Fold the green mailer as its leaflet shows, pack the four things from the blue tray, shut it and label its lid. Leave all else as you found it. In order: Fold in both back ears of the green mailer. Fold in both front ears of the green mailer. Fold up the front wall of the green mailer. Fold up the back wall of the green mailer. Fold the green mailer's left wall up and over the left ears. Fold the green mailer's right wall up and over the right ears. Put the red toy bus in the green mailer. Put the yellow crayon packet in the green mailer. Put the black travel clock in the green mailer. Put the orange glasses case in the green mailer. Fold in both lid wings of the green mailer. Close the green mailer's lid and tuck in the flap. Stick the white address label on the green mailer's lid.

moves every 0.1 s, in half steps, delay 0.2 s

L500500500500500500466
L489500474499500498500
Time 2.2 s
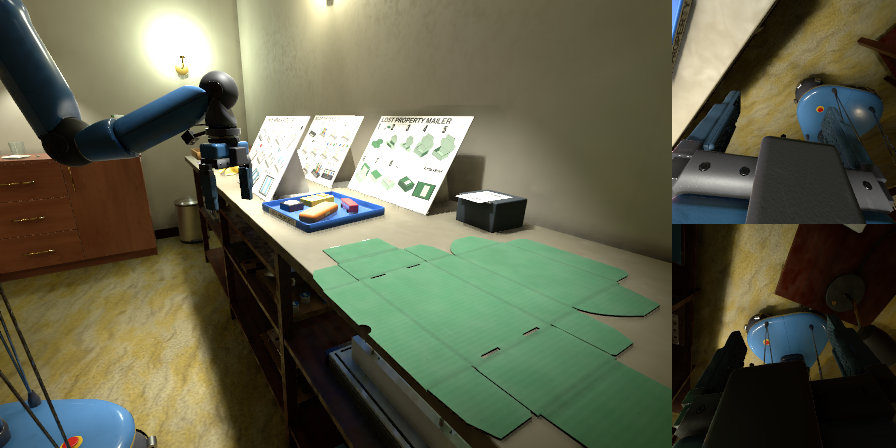C519 R410544306500600500453500412094e334509318 L444551427500600500453500412094e368517422

L469500433496500493500
L455502408494500490500
L455502402494500490500
R498498499 L455504402494500490500
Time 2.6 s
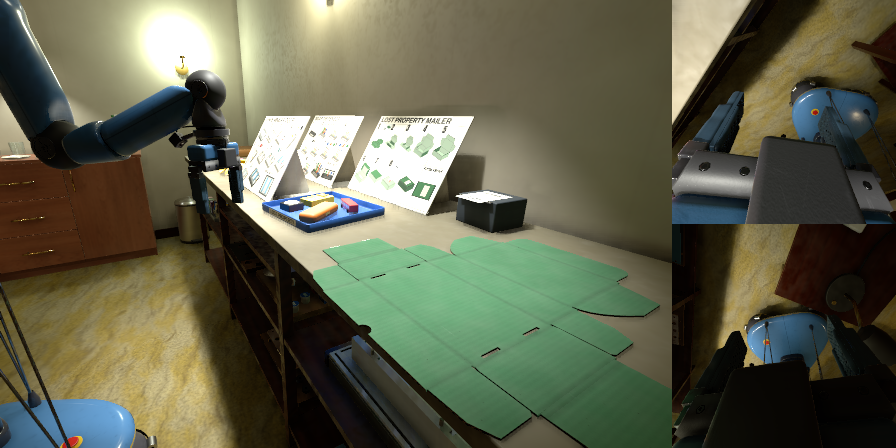C519 R410545306500600500453500412094e334509318 L440551417504600498453500412080e363518420

L455504402494500492500
L457504403494500492500
L457504403494500490500
L455504402493500490500
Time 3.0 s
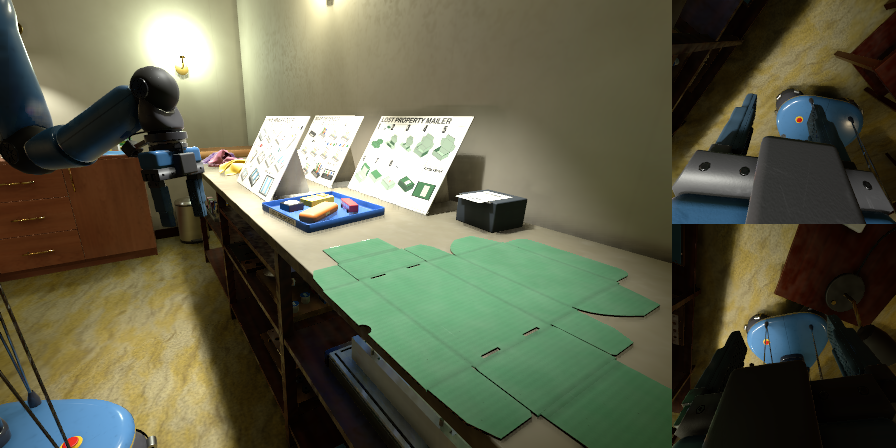C519 R410544306500600500453500412094e334509318 L429552396511599495453501412060e351521417

L455502402492500492500
L467502426493500494500
L486500467
hold
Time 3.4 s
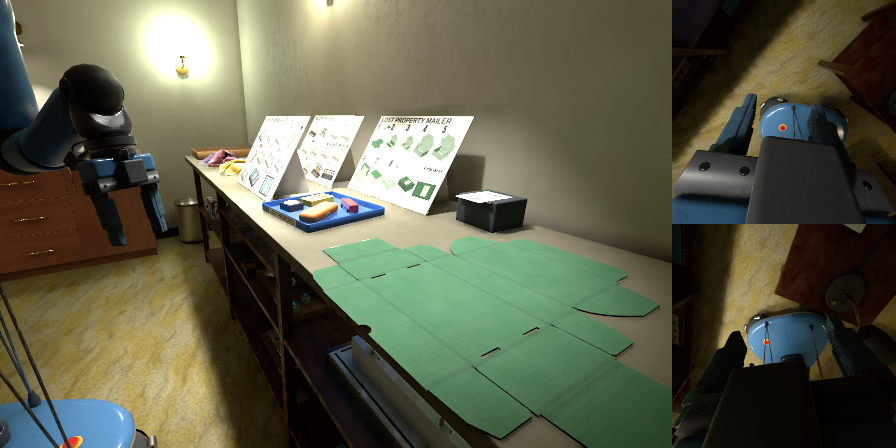C519 R410544306500600500453500412094e334509318 L420553375518598491453500412060e344521418

hold
L500500500
R500494500 L498494499
R500480500e500482500 L498480499e500482500
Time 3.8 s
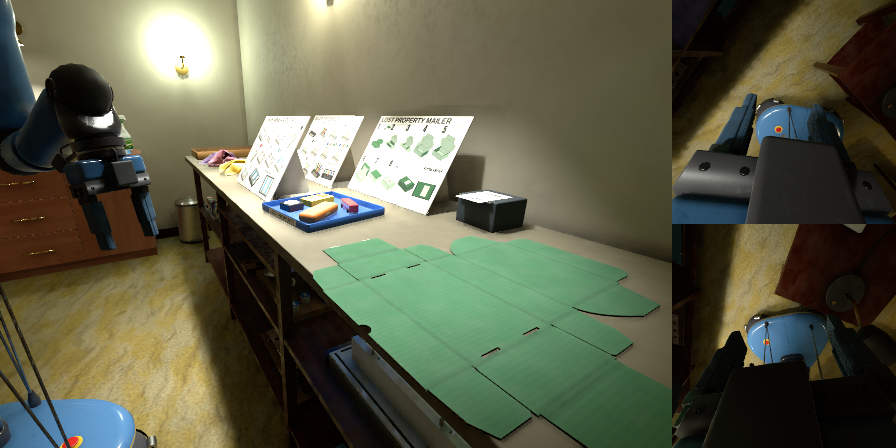C519 R410544306500600500453500412094e334509318 L419553373518598490453500412060e343521418

R500464500e500464500 L500466500e500464500
R500460500e498458499 L500460500e500456500
R498466501e498462499 L499466502e500462500
R498478499e498476499 L500478500e500476500
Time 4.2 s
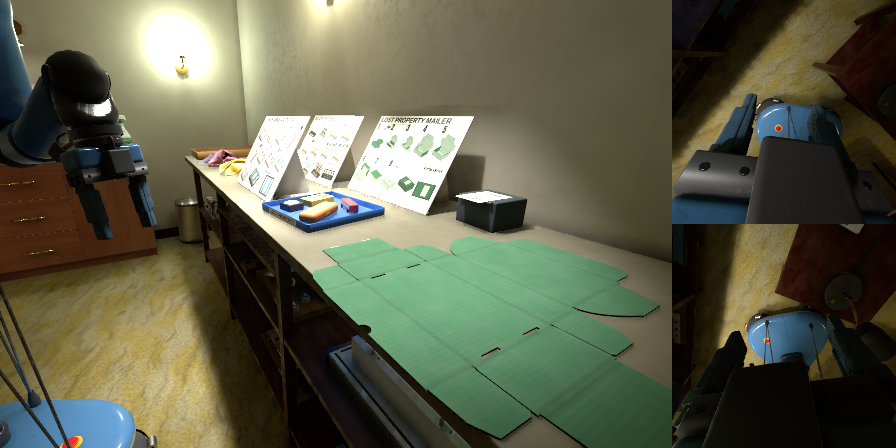C519 R410538306500600500453500412094e334503318 L419546373518598490453500412060e344515418

R500492500
hold
hold
hold
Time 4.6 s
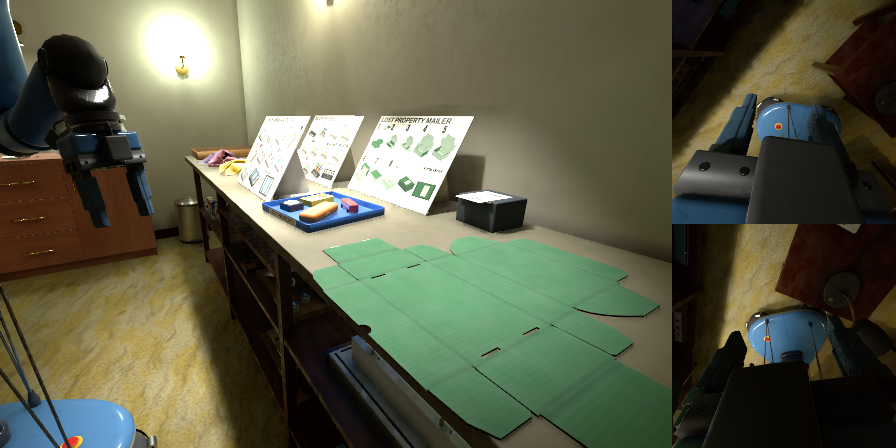C519 R410535306500600500453500412094e334500318 L419544373518598490453500412060e343512418

hold
B501501501
B505504506
B510508512
B515512518
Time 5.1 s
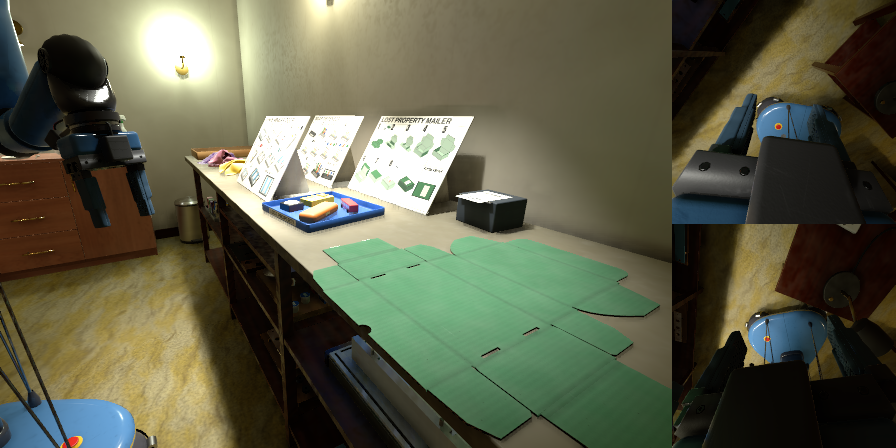C519 R410535306500600500453500412094e334500318 L419544373518598490453500412060e344512418

B519516523
B524520528
B528524533
B530526537
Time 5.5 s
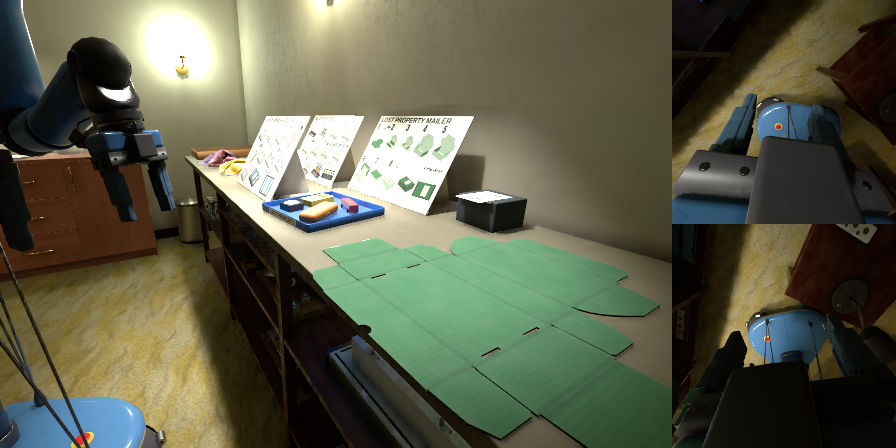C519 R424535315500600500458500409094e350500323 L429544383519598491459500409060e352512424

B532528540
B534529542
L499500502 B535531543
B535531543
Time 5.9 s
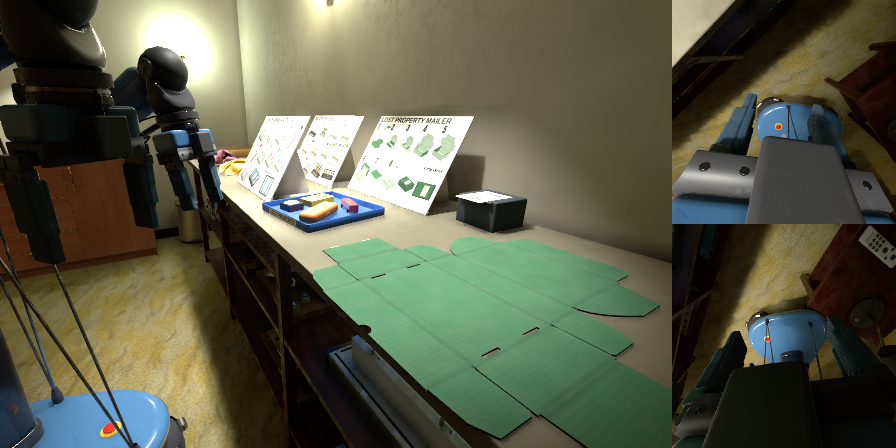C519 R448535335500600500469500405094e375500335 L445544402520598493469500405060e365512435

B535530543
B533529541
B531527539
B529525536
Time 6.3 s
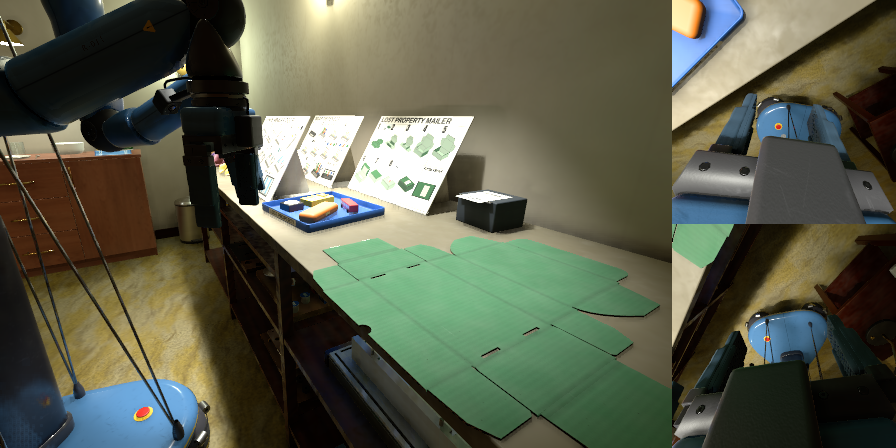C519 R470535357500600500480500402094e395500346 L460544424520598496481499402060e374512445

B526522532
B522519526
B517514521
B513510516
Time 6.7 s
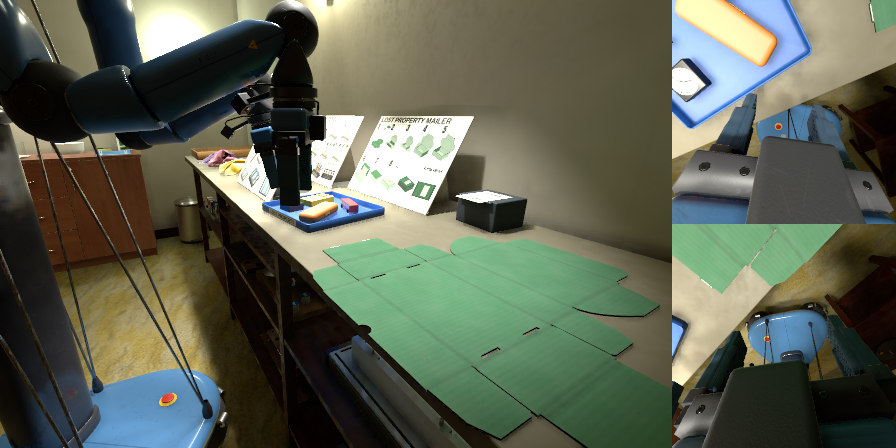C519 R489535381500600500491500400094e414500361 L471544446521598498492499400060e383512457

B508506510
hold
B504500500
B511498500
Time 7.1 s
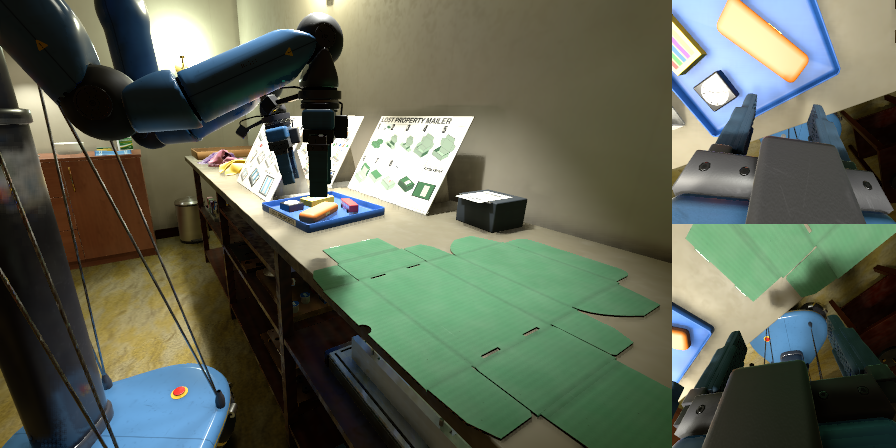C519 R496535392500600500497500400094e423500369 L475544456521598499497499400060e387512463

B518497500
B523495500
B529495499
B532494499
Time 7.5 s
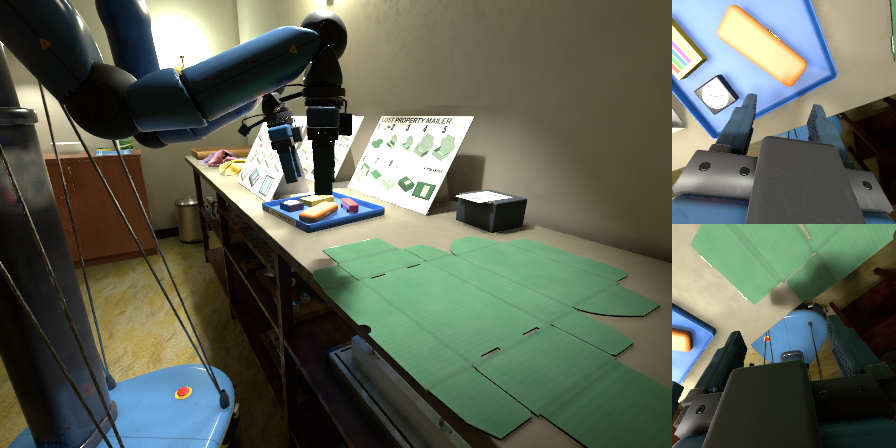C519 R499535391500600500497500400094e427500368 L478543455521598499497500400060e391512462

B533494500
B532494500
B530495500
B526495500
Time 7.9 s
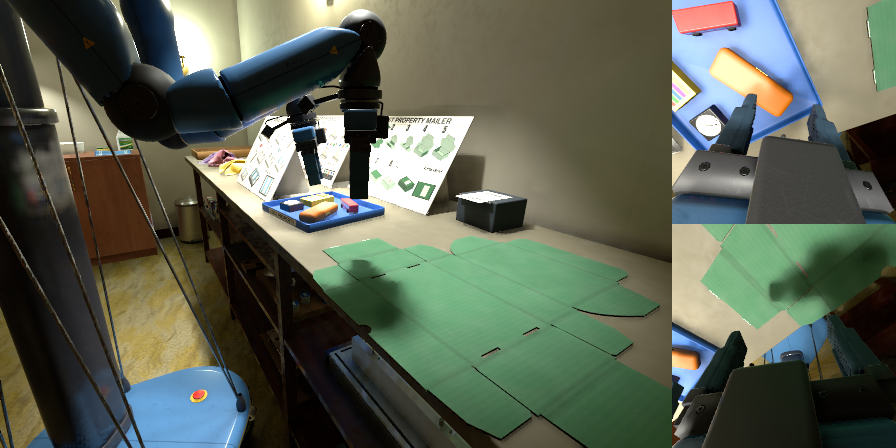C519 R514535388500600500496500400094e441500365 L493544452521598499497500400060e405512459

B521496500
B516497500
B509498500
hold
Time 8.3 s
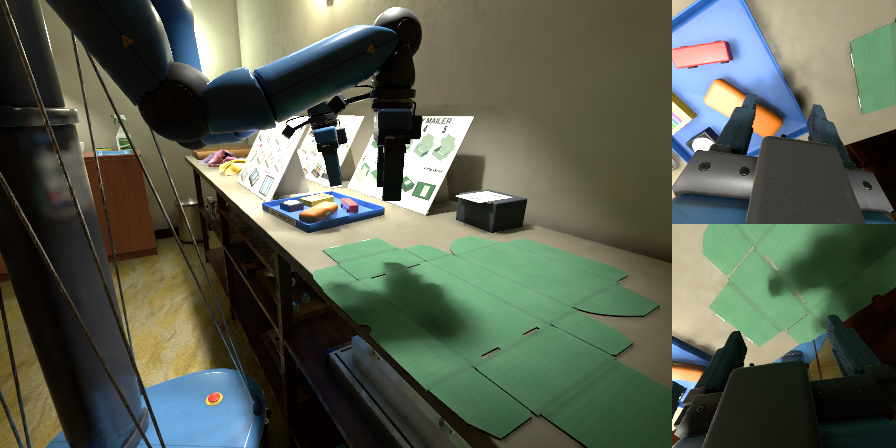C519 R525535385500600500496500400094e452500362 L504544449521598499497500400060e416512456

hold
hold
hold
hold
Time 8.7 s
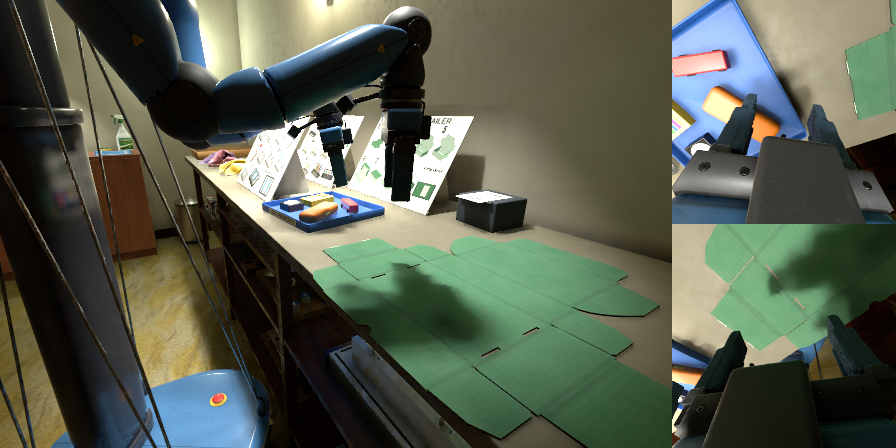C519 R527535385500600500496500400094e454500362 L506544449521598499497500400060e418512456

hold
hold
hold
hold
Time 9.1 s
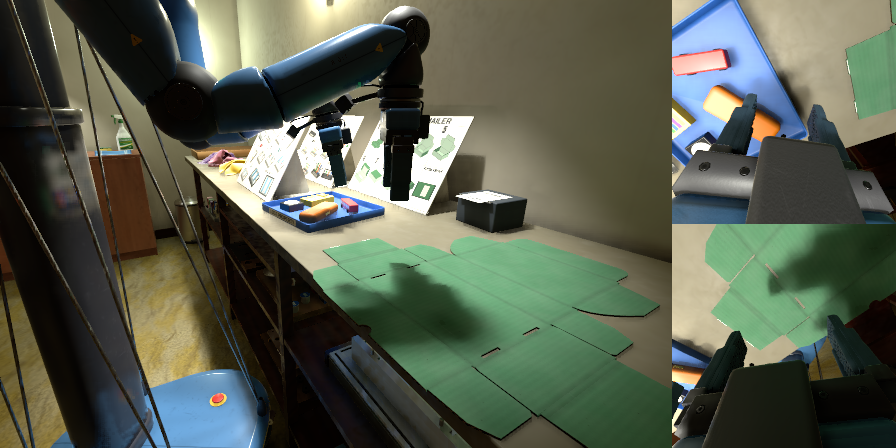C519 R527535385500600500496500400094e454500362 L506544449521598499497500400060e418512456

R507520452500494500466 L496514457499490504500
R519542404502486501500 L493528413496480507500
R521552383502484501500 L493534394495478509500
R521550383502482501500 L491532392495478509500
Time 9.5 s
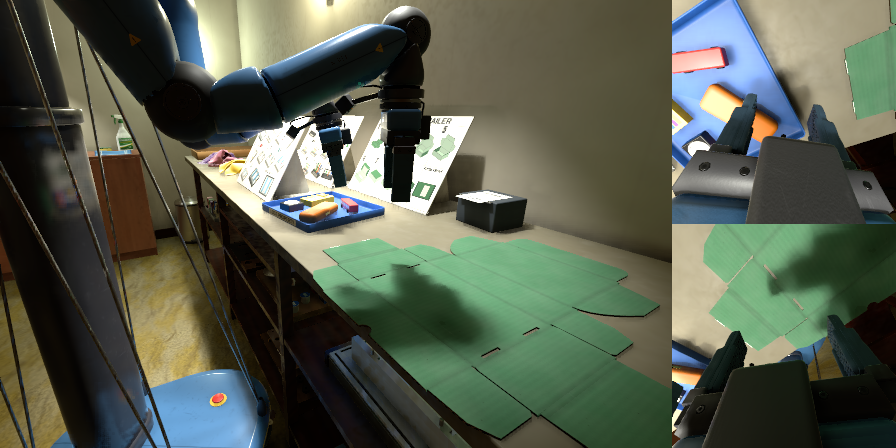C519 R528537381500600500498500400094e454500360 L506545446520598499500499400060e419512456

R520546385500480500500 L493532394496476507500
R520542387501478498500 L492532398494476507500
R520542387502474499500 L489532399493476509500
R520542385502472501500 L490532397493476509500
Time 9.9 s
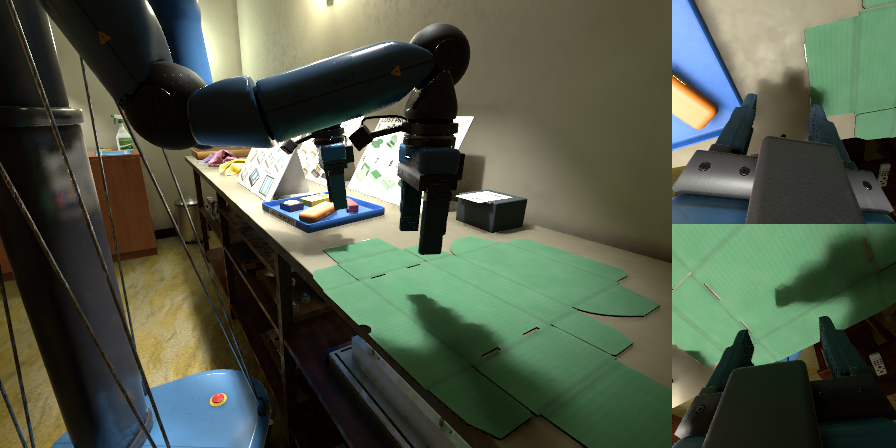C519 R533549352499600502514502401063e454501348 L504553419513599500520497402060e425511451

R520542385500470500500 L493534394493478509500
R520542385501470498500 L493534394493478509500
R520544385502472501500 L492532396493476509500
R519542395502476501500 L492528404493478509500
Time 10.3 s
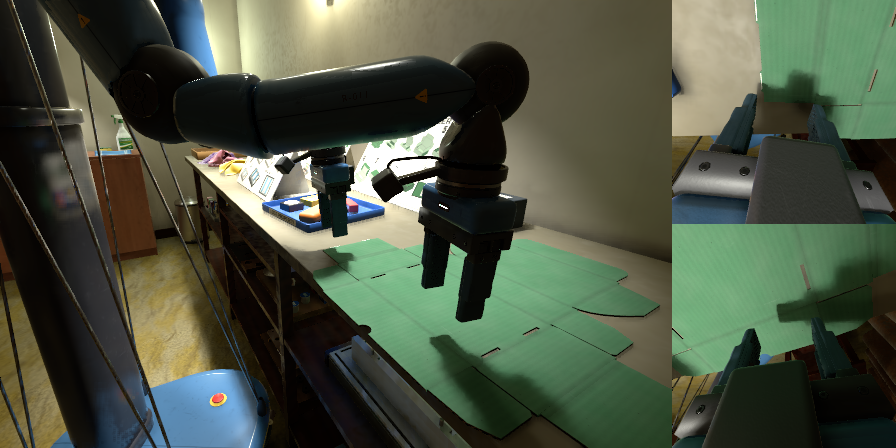C519 R536557330498600504533504406060e458498341 L501560400508600498535495406060e431510445

R512524437501486498500 L494518440496488505500
R504506478499494498500 L498506479498496501500
hold
hold
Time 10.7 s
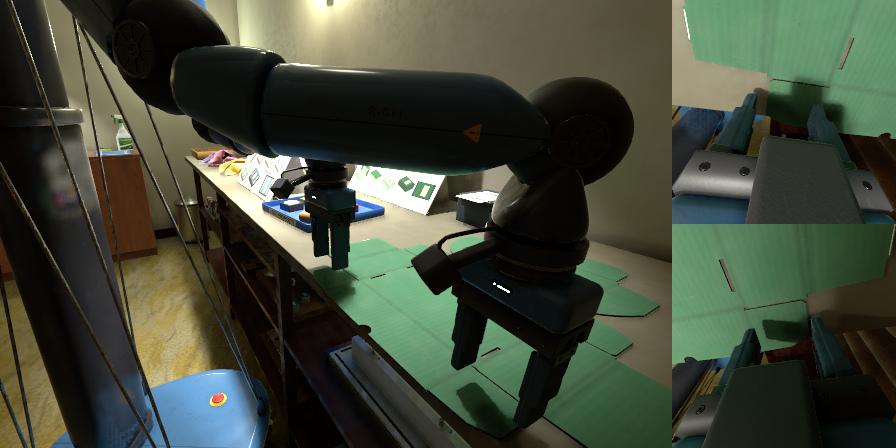C519 R540566309497600506548506412060e466491331 L500566381502600496548496412060e438507436

L499498502
hold
hold
R502500499
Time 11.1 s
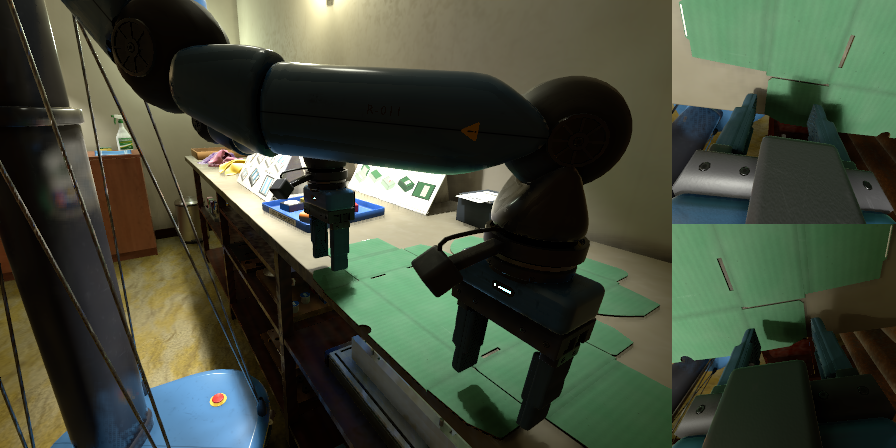C519 R540566310498600505549505413060e466491331 L500566381503600495548494413060e438507436

hold
hold
hold
R499512502501500502500 L502512499
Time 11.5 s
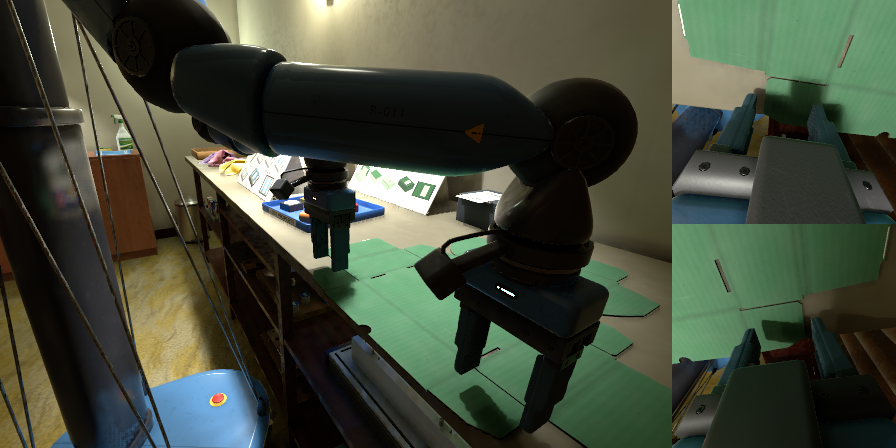C519 R540566309498600505549505413060e467491330 L500566381503600495548495413060e438507436

R497522503 L505522495499500498500
R497522503502500501500 L505522497
R499516502 L502518499
R500512500 L500514500
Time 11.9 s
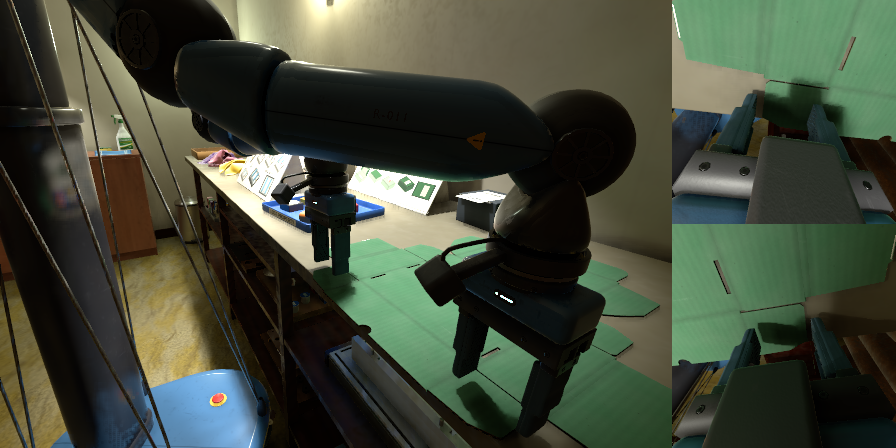C519 R540568310497600505549506413060e468490330 L500568381503600495548494413060e438507436

R500510500 L500510500
hold
hold
R497506503 L501508498
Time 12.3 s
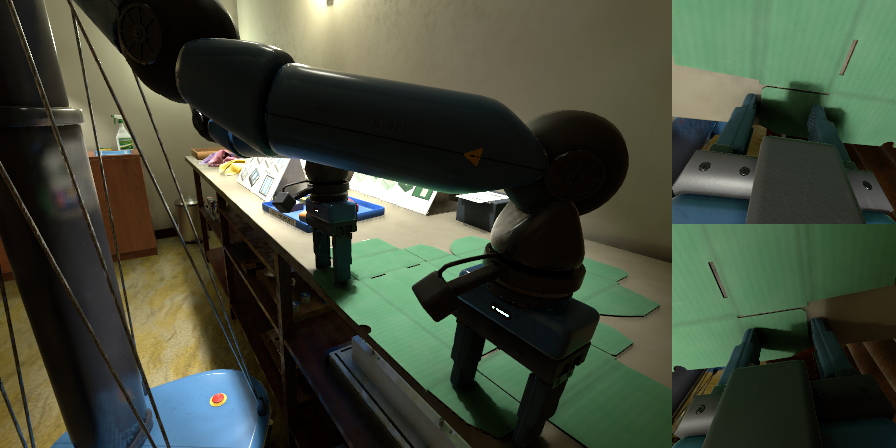C519 R540571310497600505549506413060e469489330 L501571380504600495548493413060e439506436

R496506505 L501508496
R495504509 L504506495
R493502510 L505504491
R495502511 L505502489
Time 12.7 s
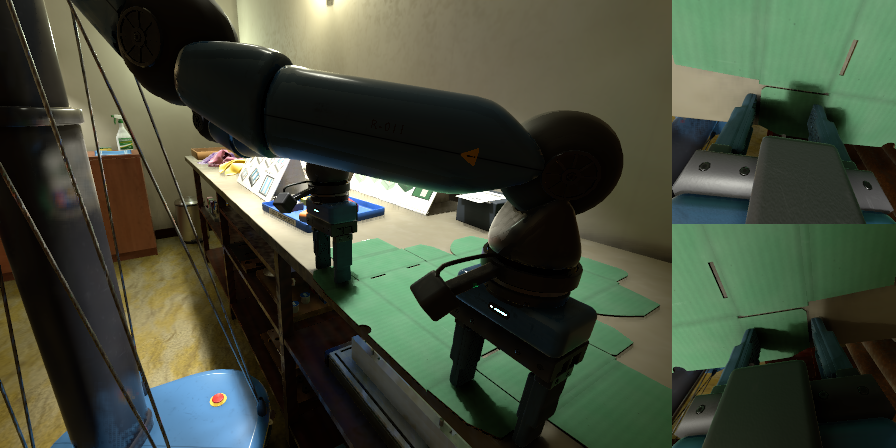C519 R540571310498600505549505413061e468490330 L501571380503600495548495413061e439506435

R493500509503502503500 L507502491
R473498515509508505500 L502502507496506499500
R452498524514514508500 L500500523495512496500
R441502533512518508500 L497500532495516496500
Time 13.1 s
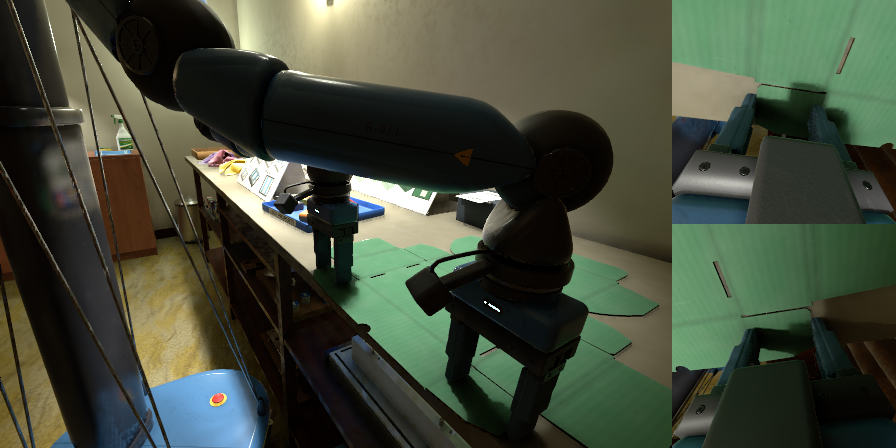C519 R539571311497600505548506413061e467491331 L501571380502600496548496413061e440506434

R439502539507520504500 L498500537497518497500
R439502541505520504500 L498500537497518497500
R439504541505518504500 L501500534494518498500
R440506541505518504500 L501500532494518498500
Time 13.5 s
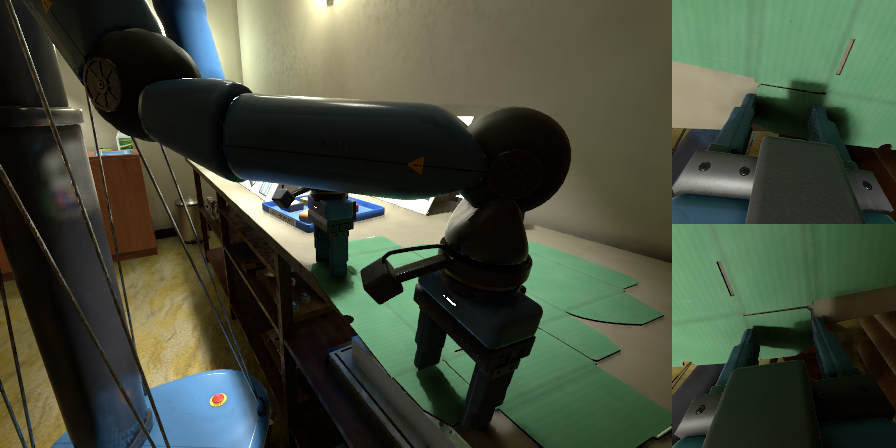C519 R529570315497599511537511408062e456499333 L500571387502600496538496408062e436508439

R442506542507518504500 L502500530497518497500
R442504544507518504500 L500500529495518496500
R443504546507520504500 L501500532494518498500
R443504548508520502500 L501500532496518499500
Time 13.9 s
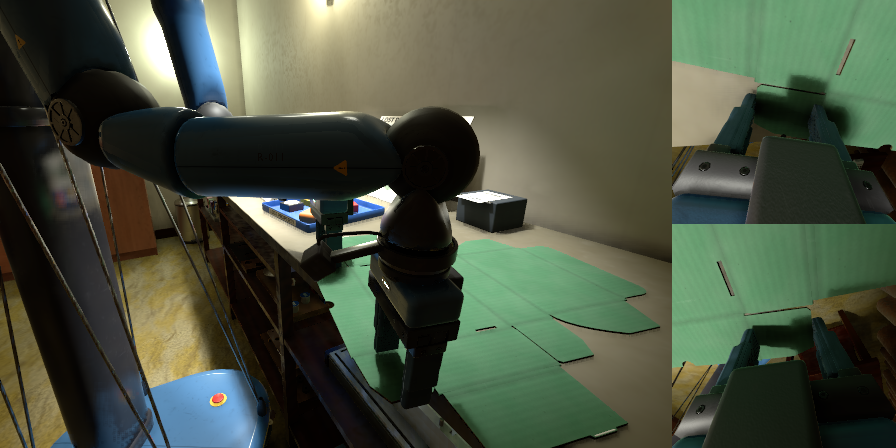C519 R518570321498599511524511403063e443506338 L499571396501600496525496403062e433510444

R445502547506518502500 L504500530494518498500
R447502547505518504500 L502500530494520498500
R449502548507518504500 L504500530494520498500
R449502548508518502500 L504500530494520498500
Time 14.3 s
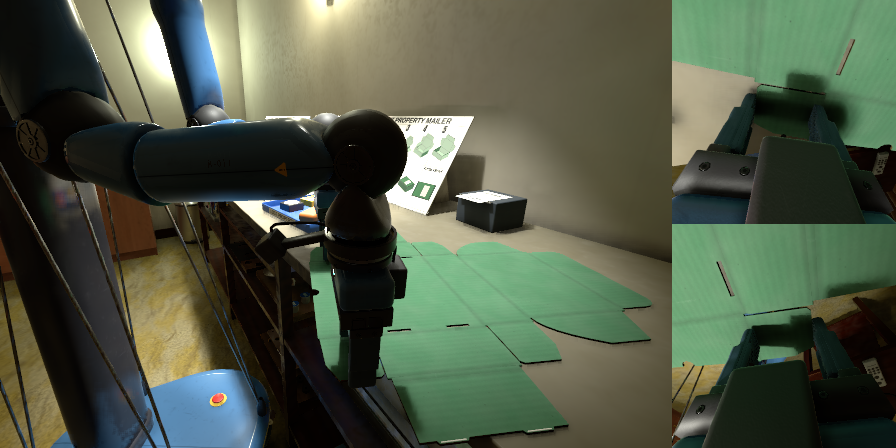C519 R507570327500599511510511401062e430510343 L499571405500600495512495401062e429511448

R453502543506518502500 L503500528496520499500
R471502523 L502500521
R491498504 L502498515496504501500
R498486493 L501486513498502499500
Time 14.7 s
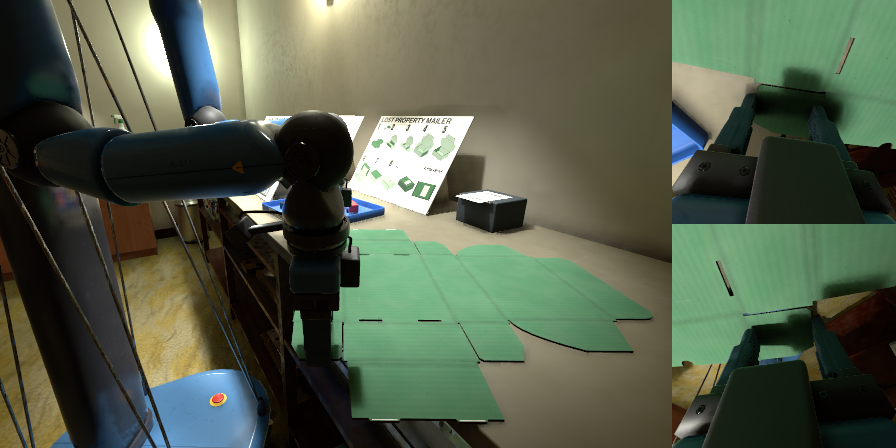C519 R496570335501599512496512401062e418512347 L499571413500600495496495400061e427511450

R505476491 L507474510502500499500
R534476491500500500500 L538476505501500496500
R566482494498500499500 L571482499500500494500
R590490497496500501500 L593490495500498492500
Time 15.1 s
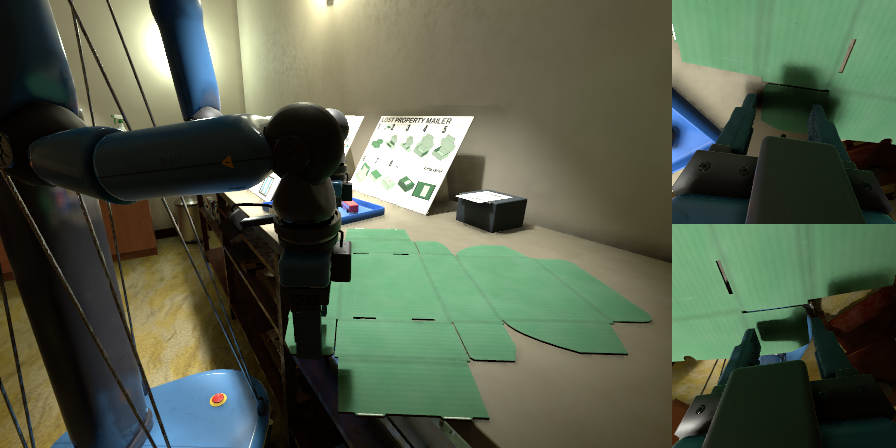C519 R495568335501599514495514401060e418512347 L500568416500600495494495400060e427511451

R601498495496500501500 L601498495500498492500
R601502495496500501500 L603500496500500492500
R599500495494502498500 L601498495501500490500
R597498494494500498500 L599496495499500489500
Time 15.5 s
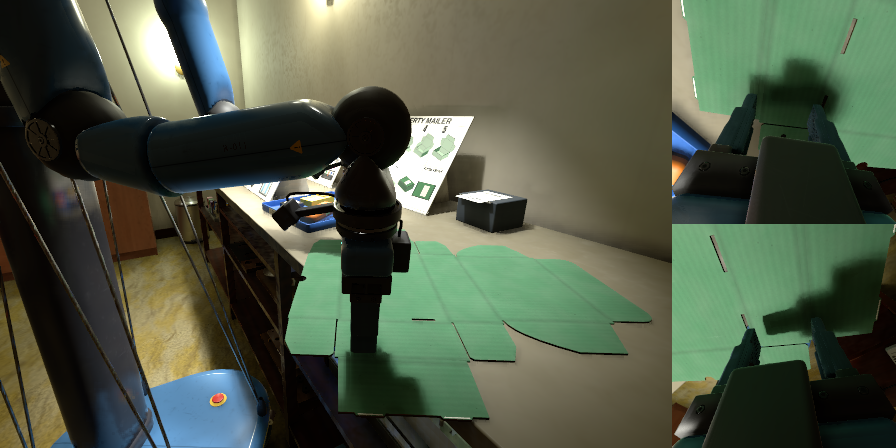C519 R513566333500599511495511401060e435509343 L518566415505600494495495400060e440508447

R597498494496500499500 L599496495499500489500
R597498496496500499500 L599496497499500489500
R592500497494500498500 L593498495501500490500
R559500498 L559498496
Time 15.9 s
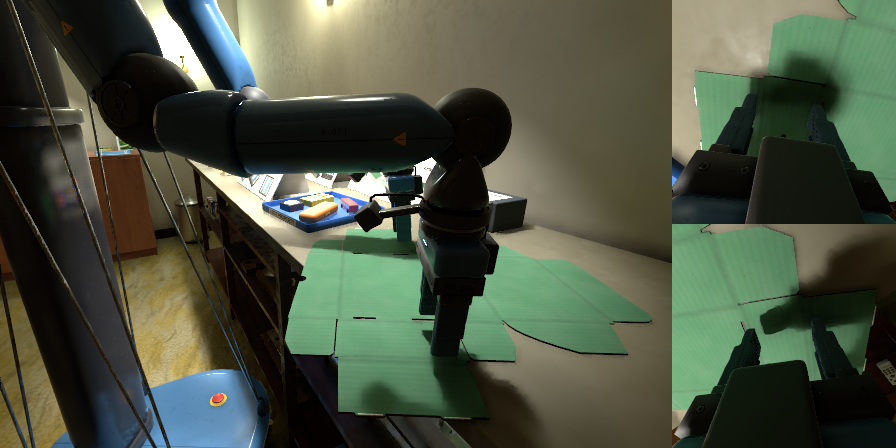C519 R535566332500600508494508400060e457499341 L541565414512599494494495400060e458500442

R521498498 L521498500499500496500
hold
hold
hold
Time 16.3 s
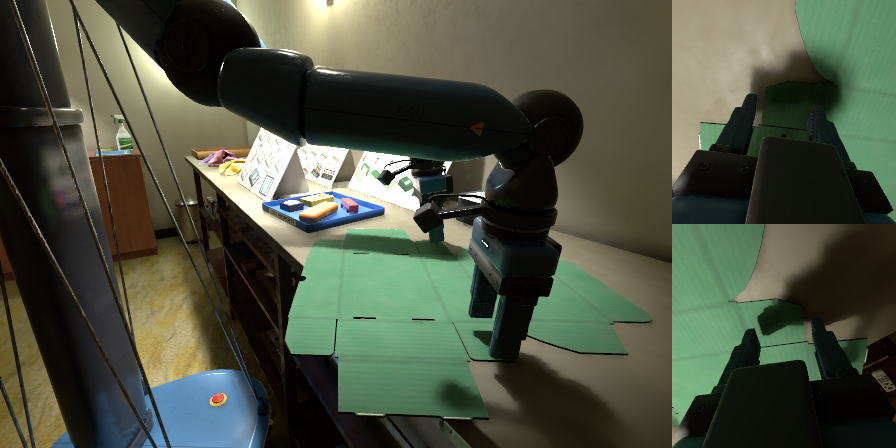C519 R549566331500600505494505400060e471489340 L555566413517598494494495400060e469493440

hold
L502502499
L502502499
hold
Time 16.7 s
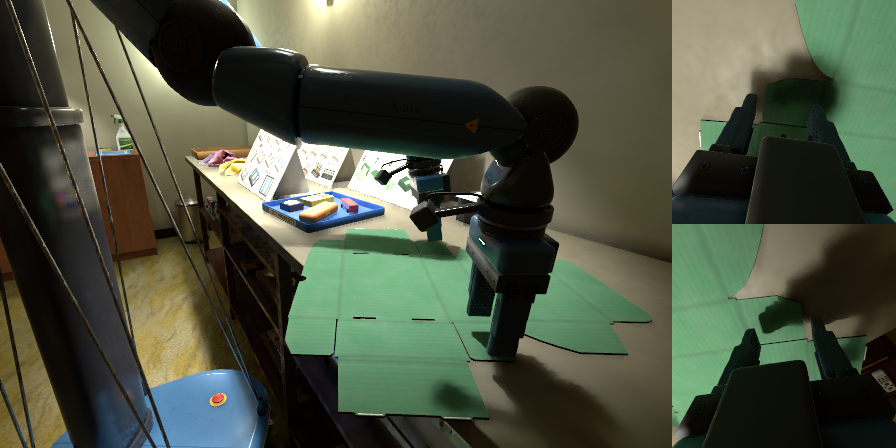C519 R548566331501600505494505400060e471489340 L554565413517598494494495400060e468493440

hold
hold
hold
R501514504502500501500 L501514498498498501500
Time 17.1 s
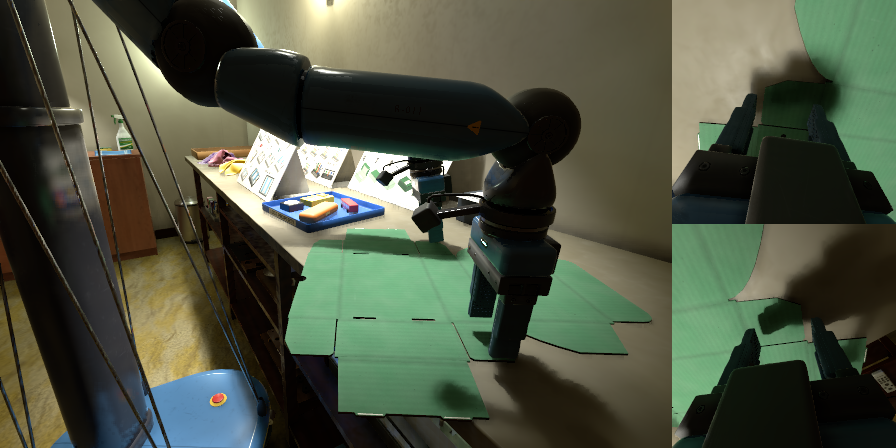C519 R548566331501600505494505400060e471489340 L554565413517598494494495400060e469493440

R504528509504500501500 L503528497
R502526507 L502526499498500499500
R501516502 L500518500
R500508500
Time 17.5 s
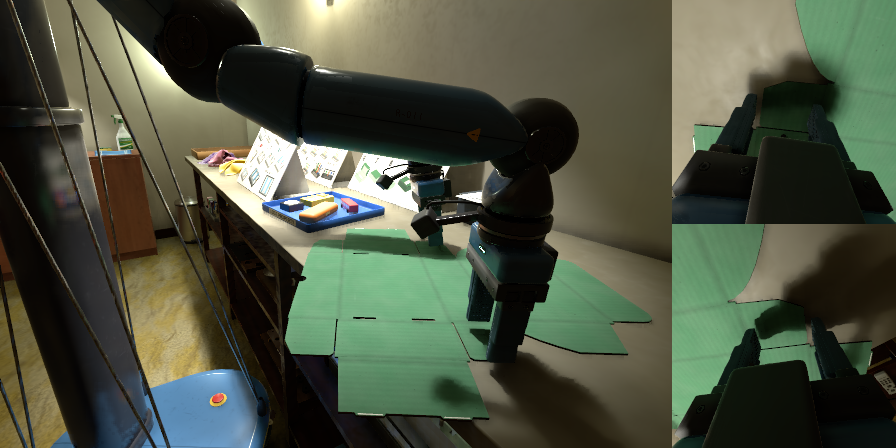C519 R549570332500600507494507400060e473487339 L554569413517598493495494400060e470491439

hold
hold
R499504504 L499506496
R500502508 L498504491
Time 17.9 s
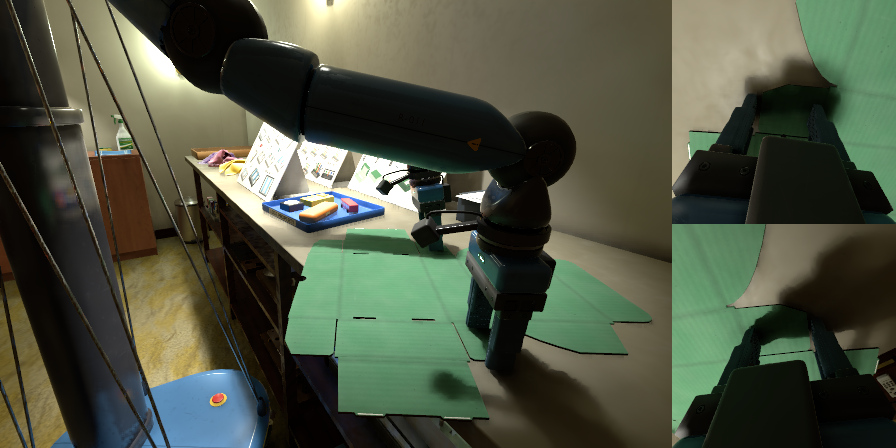C519 R549571332500600507494507400060e474487339 L554570413518598493494493400060e470491439

R501502513 L497504487
R501500513 L498502485
R501496511 L499498487
R499488510504498499500 L499490489494500500500
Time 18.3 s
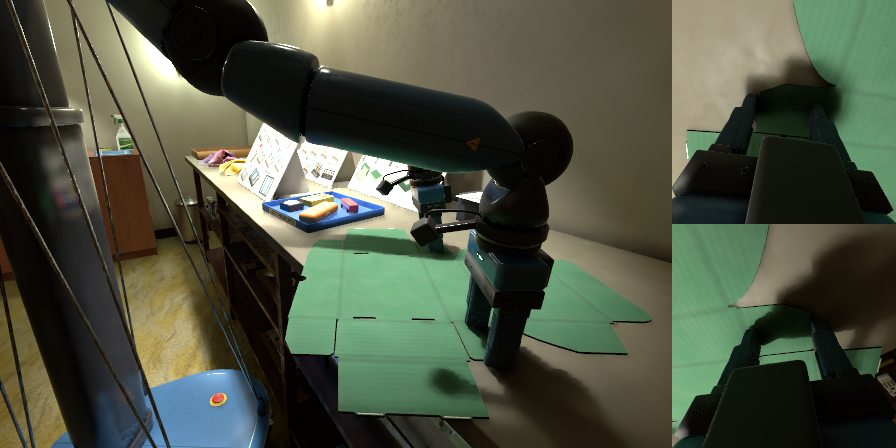C519 R549571334500600506494506400061e473487340 L554570412518598494495495400061e471491438

R499478512509500498500 L497478487491500502500
R500470515511500499500 L498468485489500501500
R500460521515500500500 L498458479484500499500
R500454529521500500500 L498452470479500500500
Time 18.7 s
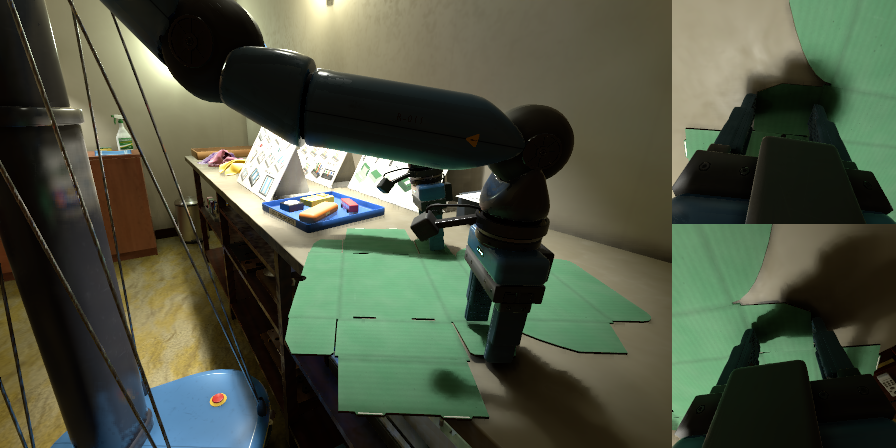C519 R549569334501600508494508400062e472489340 L554568411517598492495493400062e470492439

R501454540525500499500 L497452460475500501500
R501458548527500499500 L498456449473500501500
R501466556527498499500 L498466441472502503500
R502476561527498499500 L497476437472502503500
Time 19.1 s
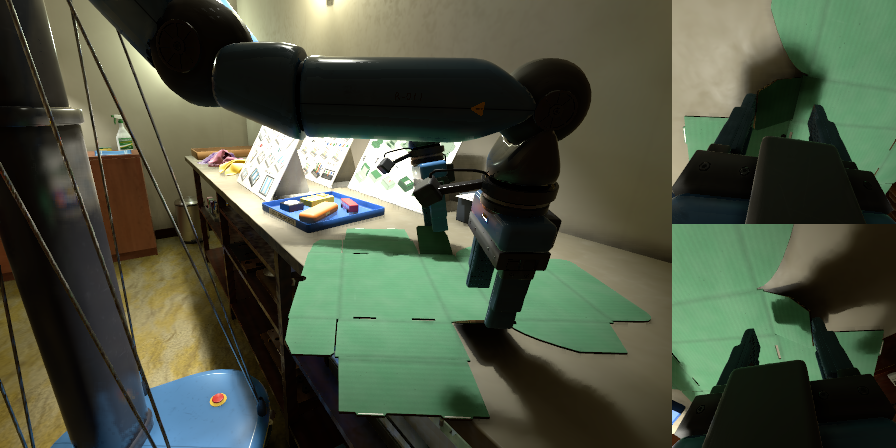C519 R549556339502598521494521402061e470490339 L554556406517596479495480402061e468494441

R502490565523500500500 L496492432477500502500
R503506563516500501500 L496506432485500502500
R503528557506500502500 L497530443496500501500
R502550544496500501500 L498552456504500499500
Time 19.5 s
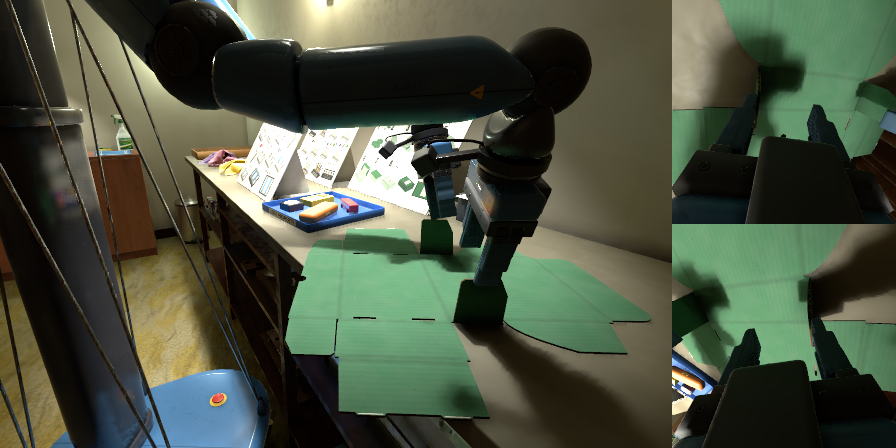C519 R549551350503594534495534406060e470490340 L553550395516592465495466406060e468493440

R501570527489500501500 L499568473510500501500
R504560514487500501500 L502558484513500499500
R501548502488500499500 L499550496511500499500
R499534498490500499500 L497534503509500498500
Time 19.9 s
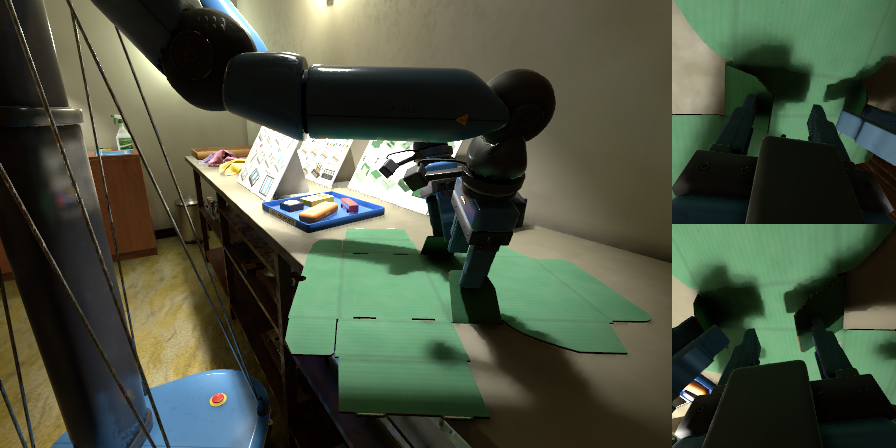C519 R550559359502595532495533406060e470490345 L553559386516593467495468405060e471490434

R498518499 L497518503
R498502499 L498504501504500499500
R500468494494500500500 L498468506508500500500
R499434487485500500500 L499432512513500499500
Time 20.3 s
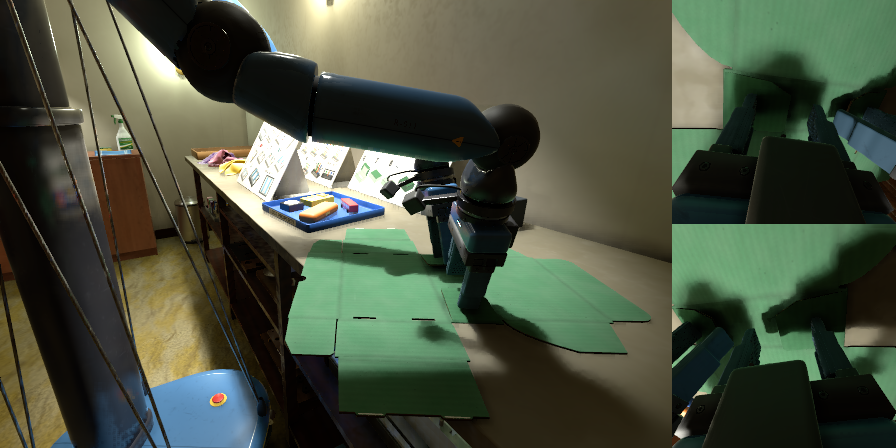C519 R550567360501597526495526404060e473488347 L553567385516595474495474404060e474486431

R491420479481500501500 L493420523519500499500
R477426471479502502500 L478428533522500502500
R444456470483500501500 L444456536517500507500
R411488471489500501500 L413488536510502509500
